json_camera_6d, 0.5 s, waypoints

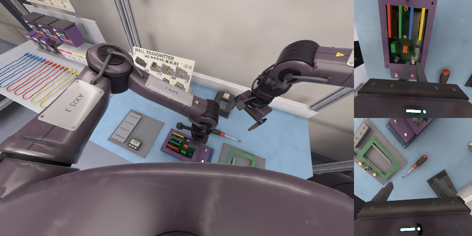R 287 -1 531, 0 50 87, -50 -75 43, 110. L 92 129 614, 0 49 87, 41 -79 45, 16. Base. Head 0 60. Camera 695, 0 -49 -87
{"right": {"position": [0.287, -0.001, 0.531], "rotation": [-0.869, 0.432, -0.243, -0.496, -0.754, 0.431], "gripper": 0.110}, "left": {"position": [0.092, 0.129, 0.614], "rotation": [-0.911, -0.362, 0.199, 0.413, -0.794, 0.446], "gripper": 0.016}, "base": [0.000, 0.000, 0.000], "head": [0.001, 1.051]}

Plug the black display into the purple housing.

{"right": {"position": [0.287, -0.001, 0.530], "rotation": [-0.869, 0.432, -0.242, -0.496, -0.754, 0.432], "gripper": 0.110}, "left": {"position": [0.037, 0.097, 0.564], "rotation": [-0.911, -0.363, 0.198, 0.413, -0.794, 0.445], "gripper": 0.056}, "base": [0.000, 0.000, 0.000], "head": [0.002, 1.051]}
